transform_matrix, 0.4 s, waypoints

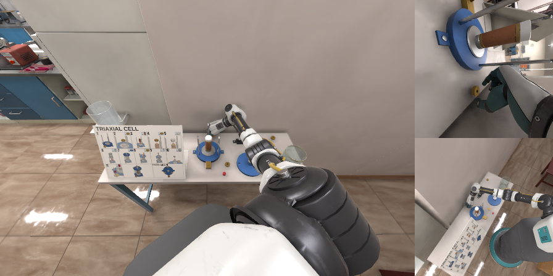R 535 -427 34, 56 -3 -83, 5 100 0, 23, tips 15 20 124, 15 73 125, 6 44 74, -10 40 66, -21 40 59. Base. Head -35 50. Camera 57 -50 714, 52 -37 -77, -58 -81 0
matrix: -0.828 0.046 0.559 0.535 0.038 0.999 -0.026 -0.427 -0.559 0.000 -0.829 0.034; gripper: 0.023; thumb: 0.015 0.020 0.124; index: 0.015 0.073 0.125; middle: 0.006 0.044 0.074; ring: -0.010 0.040 0.066; little: -0.021 0.040 0.059
base: 0.000 0.000 0.000
head: -0.618 0.869

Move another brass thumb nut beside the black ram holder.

matrix: -0.829 0.038 0.559 0.535 0.032 0.999 -0.022 -0.428 -0.559 0.000 -0.829 0.015; gripper: 0.022; little: -0.022 0.040 0.058
